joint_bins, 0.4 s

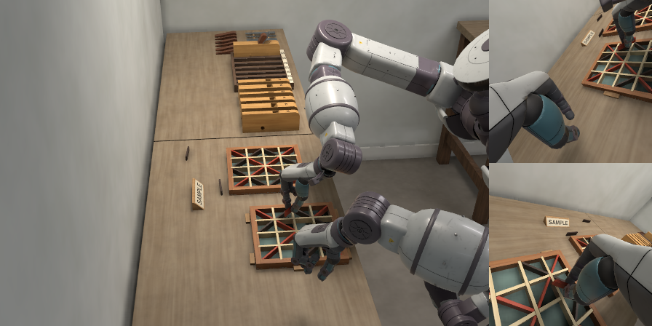R joints 145 15 -109 110 77 -102 143, 688 42 67, 9 -1 -100, 64 -77 7, 0, tips 21 47 154, 24 69 156, 9 55 83. L joints 150 79 -106 112 100 -60 -3, 681 381 134, 0 0 -100, -81 59 0, 5, tips 22 -40 153, 24 -76 155, 9 -55 93. Torso joints 310. Base. Camera 898 1373 1109, -5 -83 -55, -100 7 -2

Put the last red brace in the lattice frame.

126 113 129 126 140 121 152 0 129 129 128 128 128 128 128 128 128 128 129 128 128 128 128 128 10 128 128 128 128 128 128 128 128 128 128 128 128 128
